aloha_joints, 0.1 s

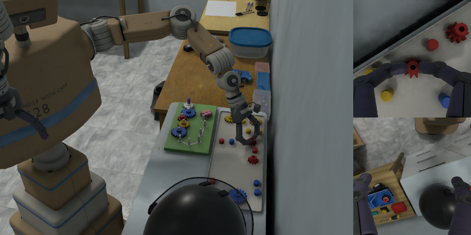R joints 167 11 -146 85 -85 72 37, 344 -277 357, 0 0 -100, 0 100 0, 126, tips 0 -74 146, 0 74 147. L joints 104 47 -127 76 -35 1 -154, 586 414 12, 53 -7 -85, -13 -99 0, 14, tips 0 17 129, 0 -14 129. Torso joints 432. Base. Camera 921 -544 856, -45 66 -60, 83 56 0
[1.824, 0.829, -2.218, 1.332, -0.602, 0.016, -2.691, 0.11, 0.000, 0.017, 0.129, 0.000, -0.014, 0.129, 2.922, 0.198, -2.549, 1.483, -1.482, 1.263, 0.641, 1.00, 0.000, -0.074, 0.146, 0.000, 0.074, 0.147, 0.432, 0.000, 0.000, 0.000]

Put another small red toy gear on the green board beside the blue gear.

[1.839, 0.839, -2.217, 1.360, -0.615, 0.008, -2.688, 0.00, 0.000, 0.011, 0.126, 0.000, -0.004, 0.125, 2.922, 0.198, -2.549, 1.483, -1.482, 1.263, 0.641, 1.00, 0.000, -0.074, 0.146, 0.000, 0.074, 0.147, 0.432, 0.000, 0.000, 0.000]
